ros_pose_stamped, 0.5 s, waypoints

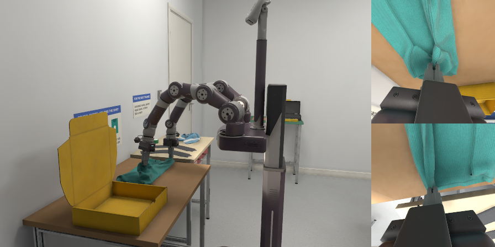R 513 -192 50, 0 0 -100, 100 0 0, 2. L 558 127 93, 10 18 -98, -88 48 0, 5. Base. Camera -119 1541 580, 29 -94 -16, -96 -29 0
right_pose: {position: {x: 0.5129, y: -0.1918, z: 0.0498}, orientation: {x: 0.706, y: 0.708, z: 0.000, w: 0.003}}
right_gripper: {position: 0.0025}
left_pose: {position: {x: 0.5581, y: 0.1275, z: 0.0927}, orientation: {x: -0.505, y: 0.857, z: 0.052, w: 0.090}}
left_gripper: {position: 0.0052}
base: {forward: 0.0000, left: 0.0000, turn_left: 0.000}

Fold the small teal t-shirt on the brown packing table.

right_pose: {position: {x: 0.5193, y: -0.1924, z: 0.0385}, orientation: {x: 0.710, y: 0.704, z: 0.003, w: 0.002}}
right_gripper: {position: 0.0000}
left_pose: {position: {x: 0.5804, y: 0.1294, z: 0.0604}, orientation: {x: -0.460, y: 0.887, z: 0.012, w: 0.036}}
left_gripper: {position: 0.0070}
base: {forward: 0.0001, left: 0.0000, turn_left: 0.000}
